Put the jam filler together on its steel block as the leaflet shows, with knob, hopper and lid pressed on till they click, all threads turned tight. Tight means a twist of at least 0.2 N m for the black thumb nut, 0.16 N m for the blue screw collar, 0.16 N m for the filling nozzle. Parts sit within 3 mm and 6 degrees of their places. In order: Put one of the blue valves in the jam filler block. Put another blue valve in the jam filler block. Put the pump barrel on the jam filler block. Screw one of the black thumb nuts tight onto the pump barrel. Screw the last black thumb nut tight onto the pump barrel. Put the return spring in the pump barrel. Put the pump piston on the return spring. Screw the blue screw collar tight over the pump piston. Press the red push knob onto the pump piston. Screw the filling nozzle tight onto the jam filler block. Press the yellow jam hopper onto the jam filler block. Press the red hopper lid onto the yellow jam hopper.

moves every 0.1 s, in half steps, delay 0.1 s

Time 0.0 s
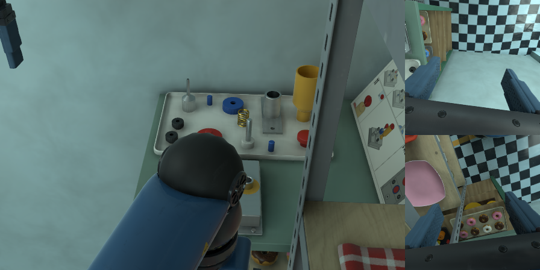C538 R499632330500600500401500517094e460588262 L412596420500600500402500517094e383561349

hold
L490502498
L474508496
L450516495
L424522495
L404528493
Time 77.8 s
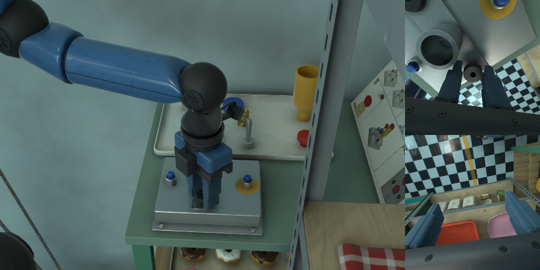C538 R460632301500600500507500600094e389588334 L498657404500600500580500440032e424587431

L500500500500382500500
L500500502500382500500
L500500500500384500500
L500500500500384500500
L500498500500382500500
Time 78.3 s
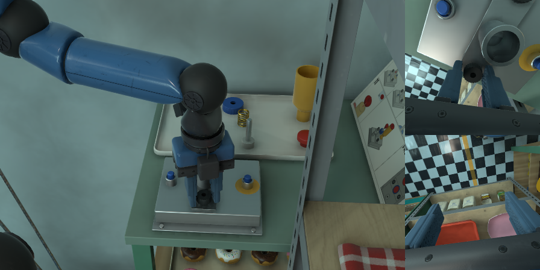C538 R461632301500600500507500600094e389588334 L498657404500600500589500545032e424587431

L500498500500382500500
L500500500500382500500
L500500500500382500500
L500500500500384500500
L500500500500384500500
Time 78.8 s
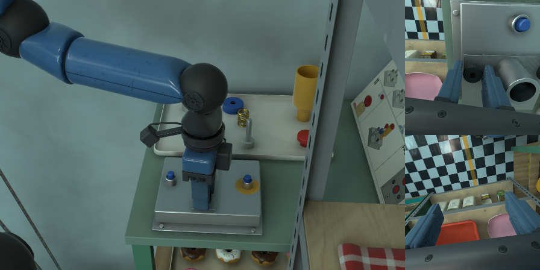C538 R461632301500600500507500600094e389588334 L498657404500600500499500600032e424586431

L500500500500382500500
L500498500500382498500
L500498500500382498500
L500500500500382500500
L500500500500384500500
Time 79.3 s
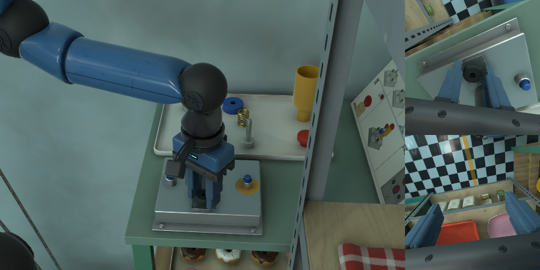C538 R460632301500600500507500600094e389588334 L498657404500600501415500552032e424586431

L500500500500384500500
L498500500500382498500
L500500500500382498500
L500500500500384500500
L500498500500392500468
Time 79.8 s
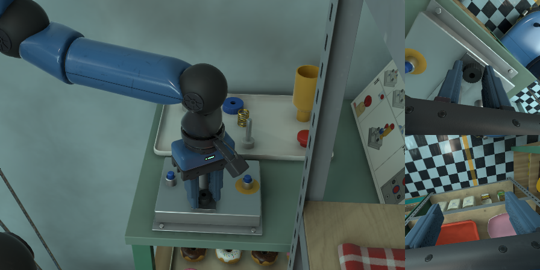C538 R460632301500600500507500600094e389588334 L498657403500600501422500438032e424586431

L500500500500432500500
hold
hold
L498498500500500498500
hold
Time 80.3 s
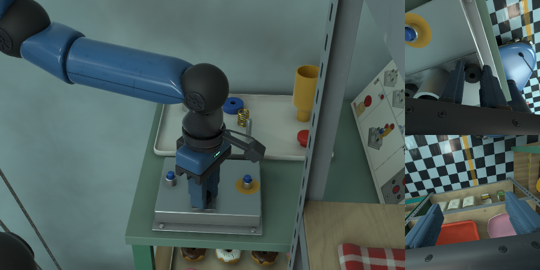C538 R461632302500600500507500600094e389588334 L498657404500600500444500417026e424586431

hold
hold
hold
L498498500500550500500
L498498500500600500500
L498498500500616500500
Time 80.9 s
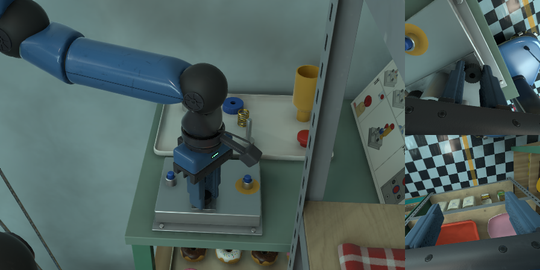C538 R461632301500600500507500600094e389588334 L498657404500600500418500443026e424587431

L498498500500616500500
L498498500500618500500
L498498500500618500500
L500498500500616500500
L500498500500616500500
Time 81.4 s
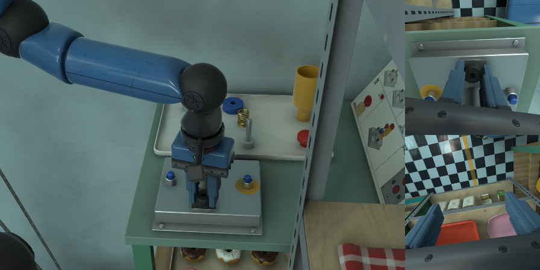C538 R461632301500600500507500600094e389588334 L498657404500600500413500548026e424587431

L500498500502618500500
L500498500502618500500
L500498500500618500500
L500498500500618500500
L500498500502618500500
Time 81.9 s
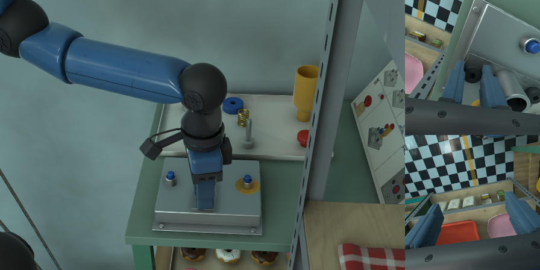C538 R461632302500600500507500600094e389588334 L498657404500600500505500600026e424587431

L500498500502618500500
L500498500500616500500
L500498498500616500500
L500498498502618500500
L500498498500618500500
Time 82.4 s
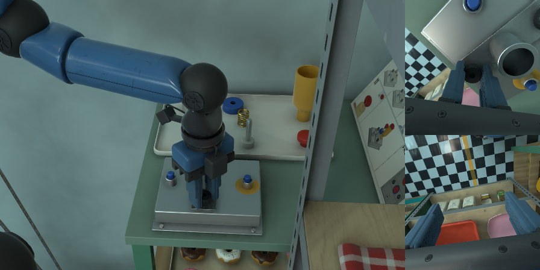C538 R461632302500600500507500600094e389588334 L498657404500600500592500540026e424586431

L500498498500618500500
L500498498500618500500
L500498498500618500500
L498498498500616500500
L498498498500616500500
